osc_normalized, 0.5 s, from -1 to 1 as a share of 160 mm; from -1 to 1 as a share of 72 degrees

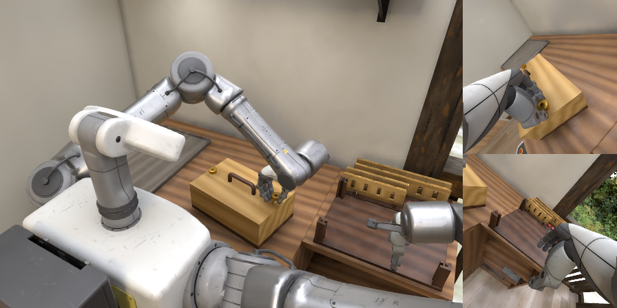R 447 -443 176, 0 0 -100, 100 9 0, 70, tips 12 8 134, 25 94 136, 6 94 135, -11 94 131. L 527 -99 142, 0 0 -100, -28 -96 0, 17, tips 16 -32 133, 24 -68 135, 7 -63 135, -11 -61 131. Base. Camera -244 -403 866, 71 42 -57, 50 -87 -2

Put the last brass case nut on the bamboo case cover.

[0.000, 0.000, 0.000, 0.000, 0.000, 0.000, -0.35, 0.000, 0.000, 0.000, 0.000, 0.000, 0.000, 0.000, 0.000, 0.000, 0.000, 0.000, 0.000, 0.006, 0.021, -0.010, 0.000, 0.000, 0.000, 0.95, 0.000, 0.000, 0.000, 0.000, 0.000, 0.000, 0.000, 0.000, 0.000, 0.000, 0.000, 0.000, 0.000, 0.000, 0.000]
